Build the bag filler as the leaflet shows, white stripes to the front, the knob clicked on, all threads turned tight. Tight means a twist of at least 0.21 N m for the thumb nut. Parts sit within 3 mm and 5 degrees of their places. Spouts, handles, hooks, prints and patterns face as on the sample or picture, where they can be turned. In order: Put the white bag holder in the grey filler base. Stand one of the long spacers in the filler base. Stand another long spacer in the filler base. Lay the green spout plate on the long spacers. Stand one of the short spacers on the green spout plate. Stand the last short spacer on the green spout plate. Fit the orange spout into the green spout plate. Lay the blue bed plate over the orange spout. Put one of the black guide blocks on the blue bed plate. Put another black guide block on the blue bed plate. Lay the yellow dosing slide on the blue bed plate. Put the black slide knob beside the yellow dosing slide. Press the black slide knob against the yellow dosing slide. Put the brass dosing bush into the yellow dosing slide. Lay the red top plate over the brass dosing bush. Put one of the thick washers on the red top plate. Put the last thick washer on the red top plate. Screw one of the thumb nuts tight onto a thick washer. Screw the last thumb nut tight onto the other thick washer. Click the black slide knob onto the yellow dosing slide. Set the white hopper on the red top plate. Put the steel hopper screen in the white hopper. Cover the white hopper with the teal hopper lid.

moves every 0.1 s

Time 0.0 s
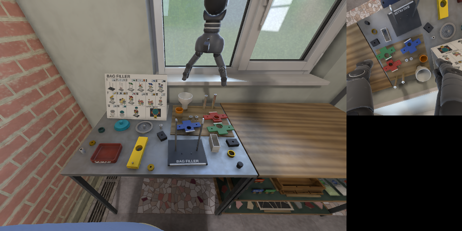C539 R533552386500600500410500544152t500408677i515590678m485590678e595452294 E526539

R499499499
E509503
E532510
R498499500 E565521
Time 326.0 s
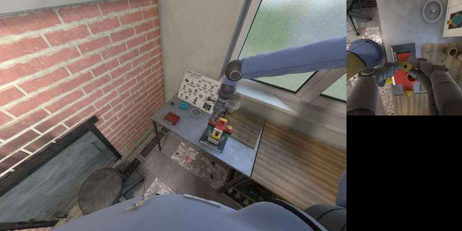C550 R567659377500600502569498572018t500479676i515519677m485521678e650523331 E502550

hold
hold
R499502499
R499504499
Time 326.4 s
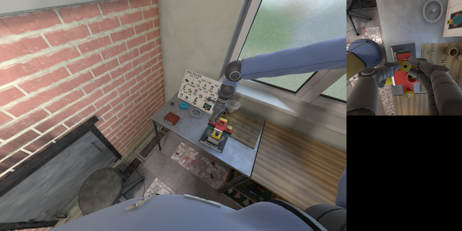C550 R567660377500600502569498572018t500479676i515519677m485521678e651523331 E502550

R499506499
R498505499
hold
hold
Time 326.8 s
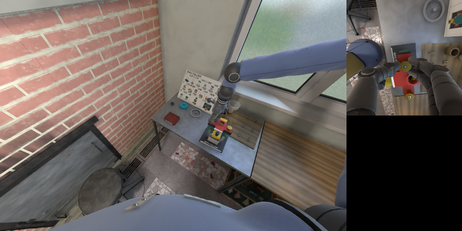C550 R567662377501600502569498572018t500479676i515519677m485521677e650524332 E502550

R499500500500520500500
R499500501500541501500
R499500501500550501500e502510500
R499500501499550501500t500513495m500488496
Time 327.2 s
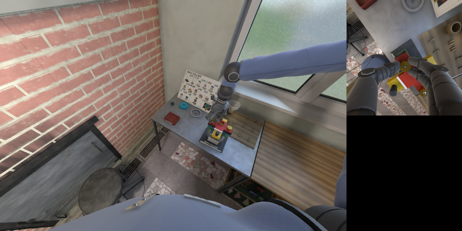C550 R567662378501600502594499534018t500479676i515518677m485520677e651527332 E502550

R499500501499550500500
R499500501500550500500e504510499
R499500500500551501500
R500500500500550501500e506509496
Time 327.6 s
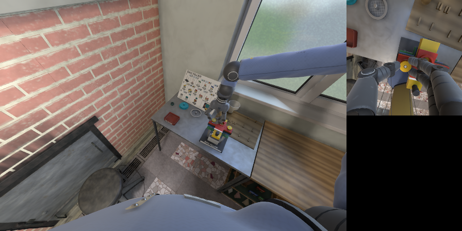C550 R567662378501600500589500454018t500479676i515518677m485521677e652530332 E502550

R500500500500550501500
R500500500500551501500
R500500500500550501500e504509497
R500500499500550500500
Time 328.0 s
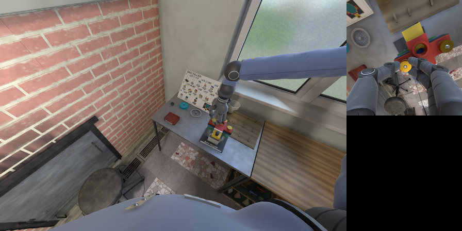C550 R568662379500600500544500410018t500479676i515518677m485521677e653533331 E502550

R500500499501550500500
R500500499501550500500e505510496
R500500499500550500500
R500500499500551500500e504508497
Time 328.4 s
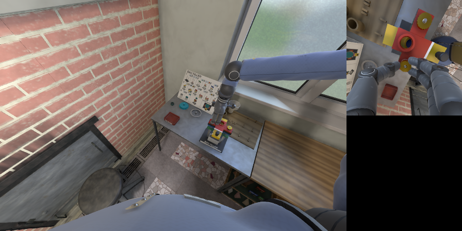C550 R568662378500600500473500404018t500479676i515519677m485521677e655537330 E502550

R500500499500550500500
R499500498501550500500e504509497
R499500498501550500500
R499500498500551500500e504507497
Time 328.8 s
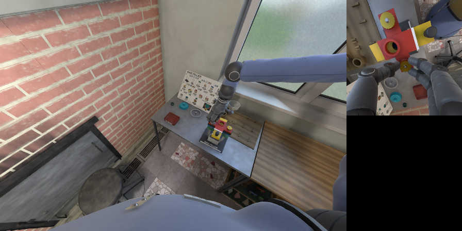C550 R569663378500600500416500446018t500479676i515519677m485521677e656540329 E502550

R499500498500551501500
R499499498500551500500
R498499498500550500500e501507499
R498500499500550500500
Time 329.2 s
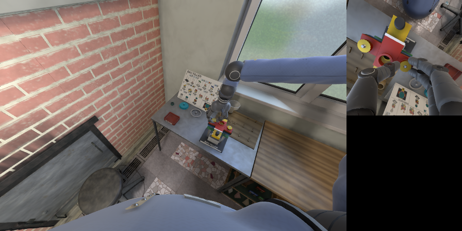C550 R568662377500600500403500525018t500479676i515519677m485520677e657542328 E502550

R498500499501550500500e502507498
R498499499501550500500
R498499499500550500500e501506499
R498500499500550500500
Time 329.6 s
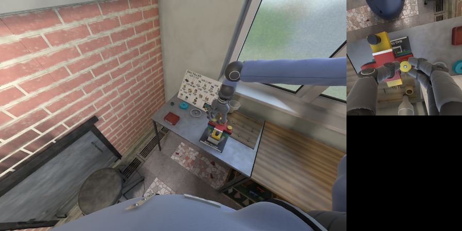C550 R568662377500600500444500583018t500479676i515518677m485520677e657544328 E502550

R498500499500550500500
R498499499500550500500e503506498
R498499500500549500500t500511496i500493498m500490497
R498500500500533500500t500504499i500497499m500496499
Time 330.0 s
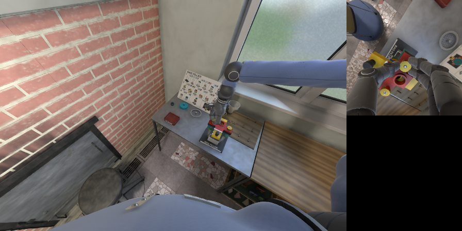C550 R567663377500600500511500599018t500479676i515518677m485520677e657547328 E502550

R499500499500514500500t500499500i500501500m500501500
R499499499t500498500i500502500m500502500
Rt500497500i500503500m500503500
Rt500497500i500504500m500503500
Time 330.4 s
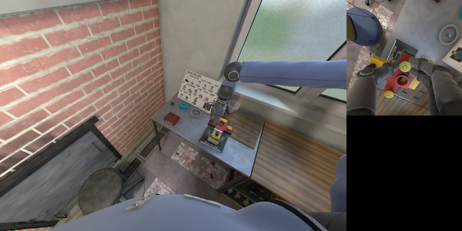C550 R567663377500600500517500599024t500476676i515521677m485523678e657548328 E502550

hold
hold
R499498499501499500500t500499500i500502500
R499498499501484500500t500499500i500502501m500501500
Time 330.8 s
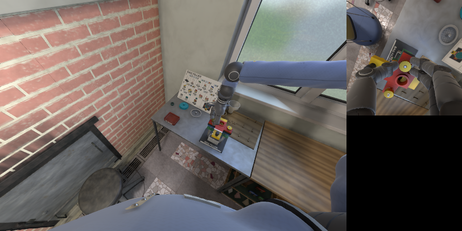C550 R567663377500600500514500599028t500474676i515524677m485525678e657548328 E502550

R500499499500465500500t500499500i500502501e502496498
R501499499500453500500t500499500
R501499500500450499500i500501500e501495499
R501499500500451499500
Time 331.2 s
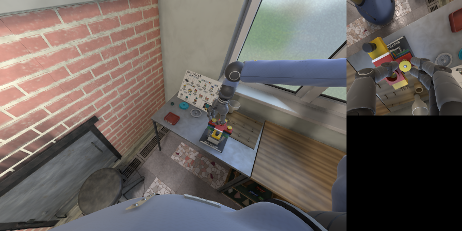C550 R568662377500600500457500590030t500473676i515525678m485525678e657545328 E502550

R500498500500451499500e500494500
R500498500500451500500
R499499500500451500500
R499499500500451499500e499495501
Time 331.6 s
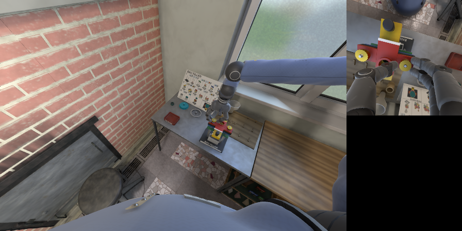C550 R569662378500600500405500531030t500473676i515526678m485526678e657543328 E502550

R499498500500450499500
R498498500500451500500e498493501
R498499500500450500500
R498499500500450500500
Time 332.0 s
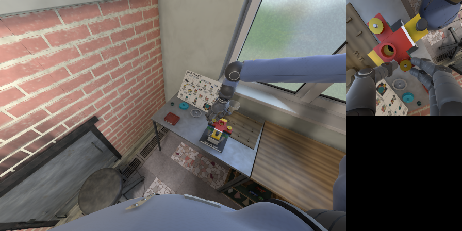C550 R568663378500600500408500460030t500473676i515526678m485526678e656540329 E502550

R498499500500451499500e499496501
R498498500500452499500
R497498500500451500500e500494500
R498499499500450500500
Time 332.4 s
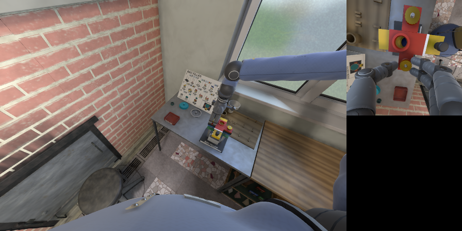C550 R568662379500600500457500410030t500473676i515526678m485526678e655537330 E502550

R498499499501451500500e499494500
R498499498500450500500
R497498499500451500500
R497499498500451499500e498494502
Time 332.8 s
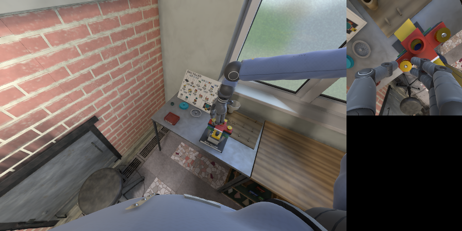C550 R567663379500600500519500402030t500473676i515526678m485526678e654535331 E502550

R498499498501451499500
R498498498500451500500
R498498498500450500500e500494499
R498498498500450500500
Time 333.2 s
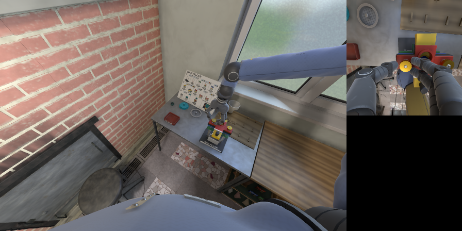C550 R567663378500600500585500447030t500473676i515526678m485526678e653532331 E502550

R499499498500451500500e498492500
R499499498500451500500
R499498498500451500500
R499498497500451499500
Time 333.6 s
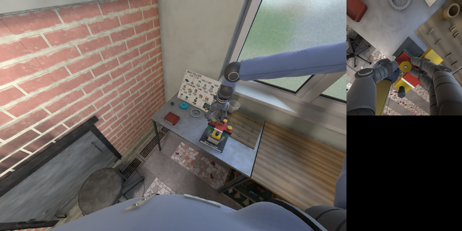C550 R567662378500600500599500517030t500473676i515526678m485526678e651528332 E502550

R500499497500452499500e498494501
R500499498500452500500
R500498499500451500500e499491499
R500499498500463500500t500504500i500495500m500496500
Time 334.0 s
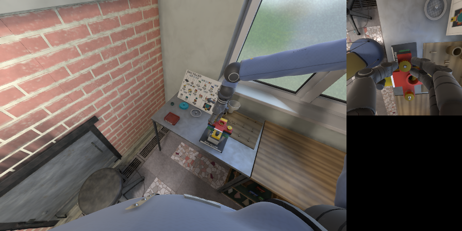C550 R568663377500600500570500571030t500473676i515526678m485526678e650525332 E502550

R499498498500482500500
Rt500504500m500496500
Rt500504500i500495500m500496500
Rt500499500i500500499m500496500
Rt500499500i500501500m500496500
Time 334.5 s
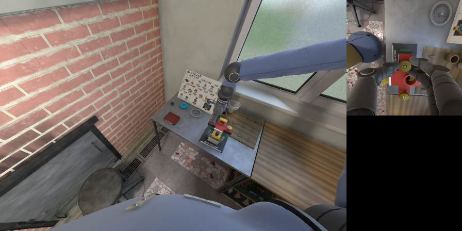C550 R568663377500600500558500582022t500477677i515522678m485521678e650524332 E502550

Rt500504499i500497499m500498499
R498499499t500510497i500492498m500495498
hold
Rt500509497i500492498m500493498
Rt500509497
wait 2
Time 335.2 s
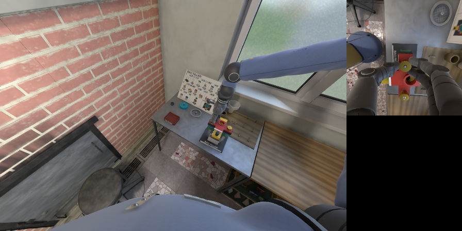C550 R567663377500600500558500581019t500478676i515520678m485520678e650524332 E502550

R499499499500520500500
R498499500500540500500
R498499500500549500500i500492497m500492497e505509498
R498499500501550500500t500511496i500491497m500491497
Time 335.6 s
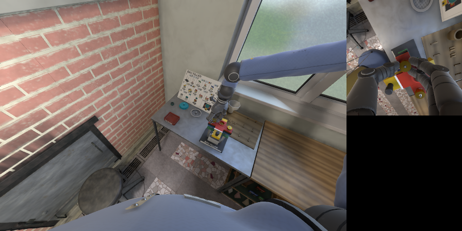C550 R567663377500600500592500539019t500478676i515520678m485519678e651527332 E502550

R498498500501549500500t500513495i500490496m500490496
R498498500500550500500t500514495e503509499
R498499500500550500500
R498499501500550500500i500490497
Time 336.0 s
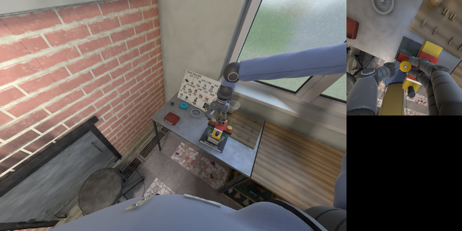C550 R567663378500600500595500468018t500479676i515520678m485520677e652530332 E502550

R499498501500550500500e504510498
R500498500500549500500
R500499500500549500500e503507498
R500499500500550500500
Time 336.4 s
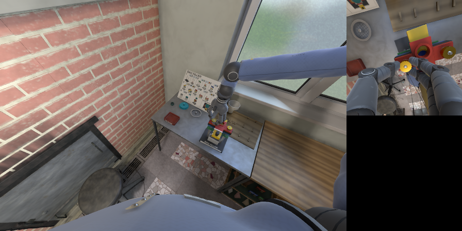C550 R567663378500600500549499413018t500479676i515520678m485520677e653533331 E502550

R500498500501550500500
R500498500501549500500e504508497
R500499499500549500500
R499499499500549500500
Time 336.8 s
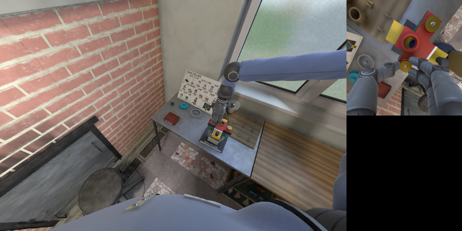C550 R568663378500600500480500402018t500479676i515520678m485520677e654537331 E502550

R500499499500550500500e505508496
R500499499501550500500
R500498499501550500500e505507496
R499499499500550500500
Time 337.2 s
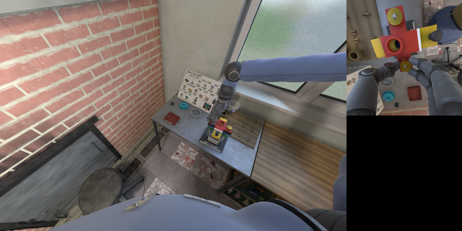C550 R568663378500600500419500441019t500479676i515521678m485520677e655540330 E502550

R499499499500549501500e503506497
R499498498500549500500
R499498498500549500500
R499499499500549500500e505508496
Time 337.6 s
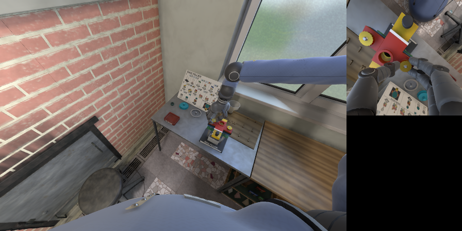C550 R569663378500600499400500500018t500479676i515520678m485520677e656542329 E502550

R499499499501550500500
R498498498501550500500
R498499499500549500500e501506499
R498499499500549500500
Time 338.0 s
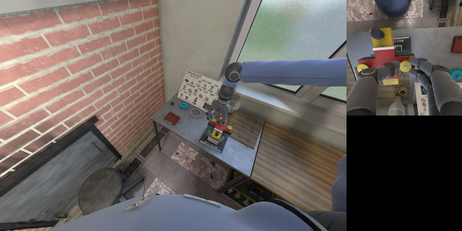C550 R568663377500600500432500573019t500479676i515520678m485520677e657545328 E502550

R498498499500549500500
R498499499500549500500e502506498
R498499499500550500500
R498498499501548500500t500511496i500491497m500492498
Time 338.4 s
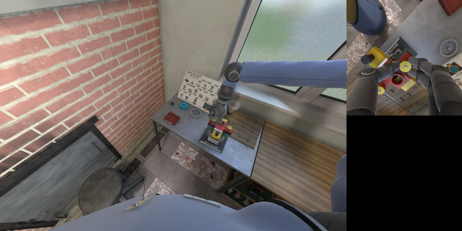C550 R568663377500600499488501599018t500479676i515520678m485520677e657547328 E502550

R499499499501534500500t500505498i500496499m500496499
R499499499500514500500t500499500i500501500m500501500
Rt500498500i500502500m500502500
Rt500497500i500503500m500503500e501498499
